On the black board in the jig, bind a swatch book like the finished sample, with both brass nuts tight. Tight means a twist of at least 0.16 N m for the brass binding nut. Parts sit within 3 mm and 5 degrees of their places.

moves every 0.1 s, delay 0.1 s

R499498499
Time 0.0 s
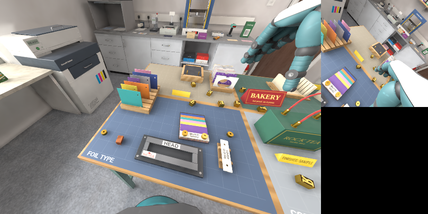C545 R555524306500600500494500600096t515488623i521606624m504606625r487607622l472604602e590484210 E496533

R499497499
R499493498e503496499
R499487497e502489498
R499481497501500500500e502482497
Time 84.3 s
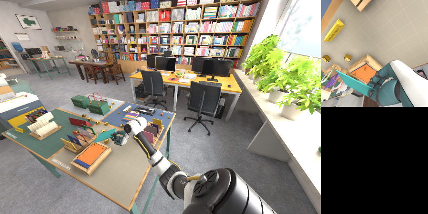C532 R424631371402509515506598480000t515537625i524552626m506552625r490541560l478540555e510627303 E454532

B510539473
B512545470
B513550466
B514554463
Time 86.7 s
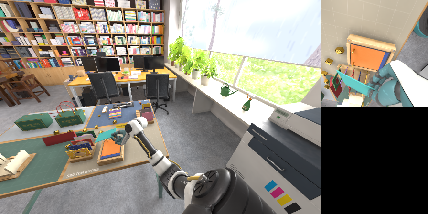C532 R425631372402510515507598481000t515537625i524552626m506552625r490541560l478540555e514627306 E454532

hold
hold
hold
hold
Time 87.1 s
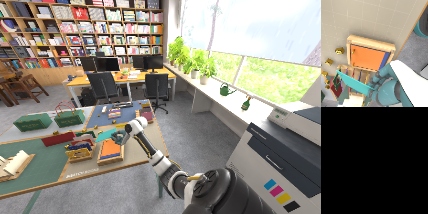C532 R425631372402510515506598480000t515537625i524552626m506552625r490541560l478540555e513627305 E454532

R499509497501501502500
R501521498502502505500
R503532498502503507500
R504534499502504508500
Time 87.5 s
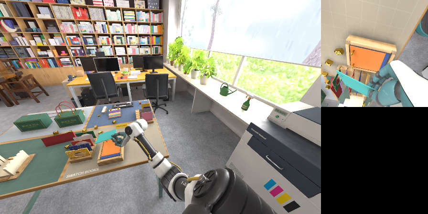C532 R425635371402507516504598481000t515537625i524552626m506552625r490541560l478540555e515628303 E454532

R503533499502504508500
R502526498502503507500
R501515498
hold
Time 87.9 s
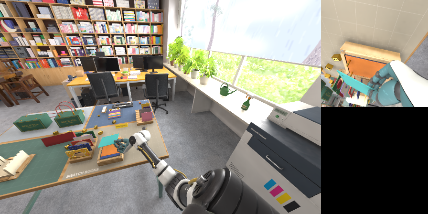C532 R426648372402495521492598484000t515537625i524552626m506552625r490541560l478540555e520632297 E454532

hold
hold
R500503500500500501500
R500507501499500502500
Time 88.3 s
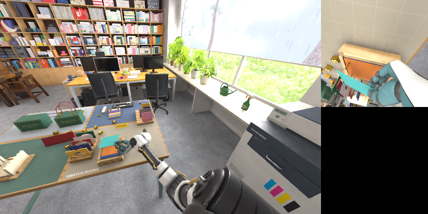C532 R426650372402494521491598484000t515537625i524552626m506552625r490541560l478540555e520632297 E454532

R501508501499500502500
R500505500
R500504499
R500503498
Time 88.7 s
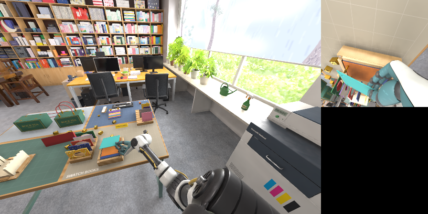C532 R426653372403493522489598483000t515537625i524552626m506552625r490541560l478540555e521632297 E454532

R500502498499500500500
R500502499498500500500
R499500500496500499500
R499499500495500498500
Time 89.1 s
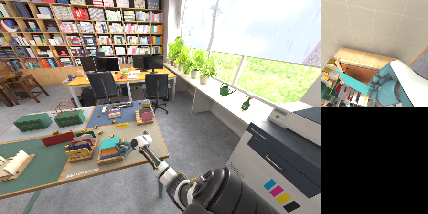C532 R426654372403493522489598481000t515537625i524552626m506552625r490541560l478540555e520632298 E454532

R500499500496500499500
R500499499
hold
hold
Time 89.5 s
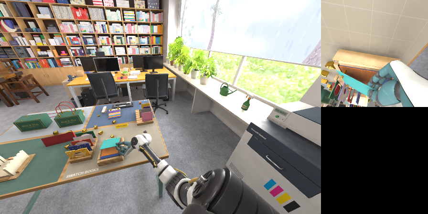C532 R426655373403495522490597477000t515537625i524552626m506552625r490541560l478540555e520631299 E454532

R500498497t500503499i499498499m500499499
R501498495t499500500i500499500m500499500
R503497487t500498500i500502500m500502500
R507495479t500496500i500504500m500504500
